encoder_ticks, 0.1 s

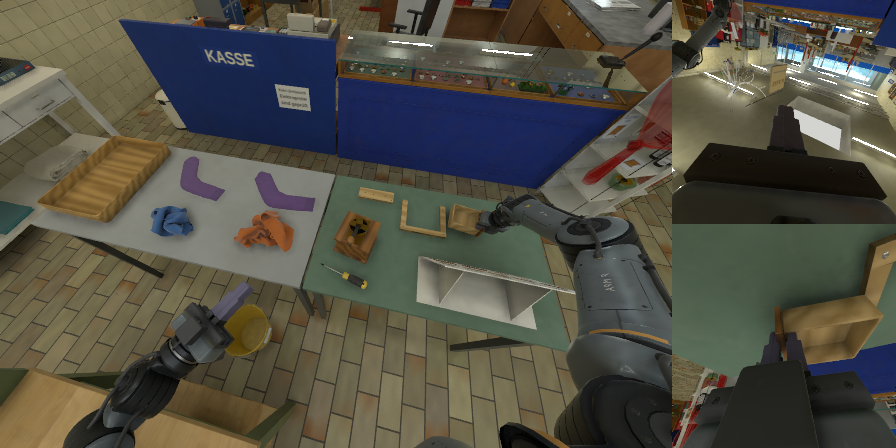R joints 61 64 -120 40 -23 15 -43, 406 -788 67, 23 -26 -94, 74 67 0, 12. L joints 30 72 -64 133 11 13 57, 409 84 433, 42 -90 8, 91 42 0, 0. Torso joints 579. Base. Camera 222 -29 877, 48 -22 -85, -42 -91 0
2746,2780,681,2499,1785,2223,1560,12,2391,2869,1316,3561,2174,2195,2693,0,579,0,0,2048

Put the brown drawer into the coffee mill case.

2825,2846,677,2584,1732,2191,1516,0,2391,2868,1316,3561,2174,2195,2693,0,579,0,0,2048
